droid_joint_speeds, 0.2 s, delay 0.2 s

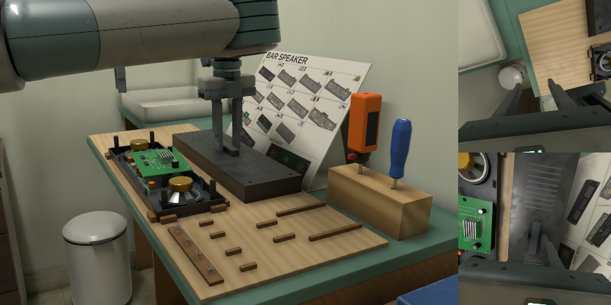R joints 95 19 -99 85 -85 84 -16, 657 -54 864, 0 -1 -100, 99 -14 0, 35. L joints 98 62 -87 102 96 -99 25, 575 412 952, 0 -1 -100, -27 -96 1, 70. Torso joints 609. Base. Camera 97 -878 1167, 54 78 -31, 82 -57 -1

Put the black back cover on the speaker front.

[0.00, 0.02, 0.01, 0.02, -0.01, -0.03, 0.00, 0.92, 0.00, 0.00, 0.00, 0.00, 0.00, 0.00, 0.00, 0.45, 0.000, 0.000, 0.000, 0.00]
